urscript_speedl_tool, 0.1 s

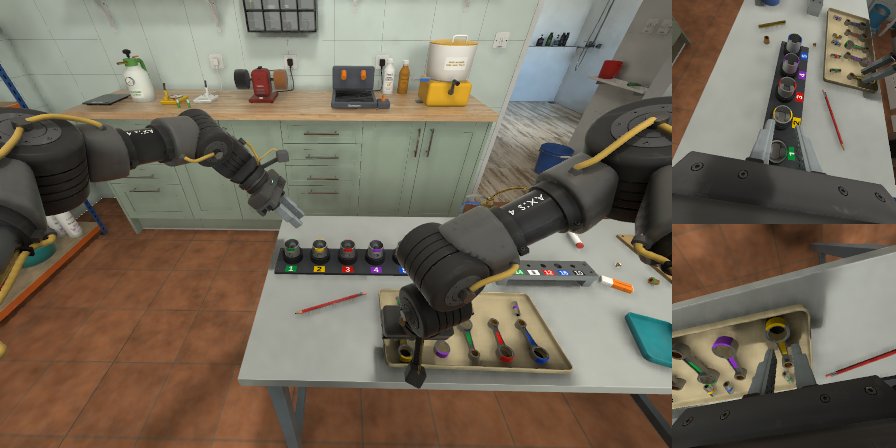R 136 518 308, 1 94 34, -100 0 2, 22. L -94 410 552, 64 77 -3, -4 0 -100, 26. Base. Camera 1370, 0 61 79, 100 0 0

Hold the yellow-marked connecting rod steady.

speedl(in_tool([0.011, 0.000, 0.021, 0.00, 0.00, 0.00]), a=5) # right
rq_move(204) # right
speedl(in_tool([0.000, 0.000, 0.000, 0.00, 0.00, 0.00]), a=5) # left
rq_move(194) # left
set_base([0.000, 0.000, 0.00])
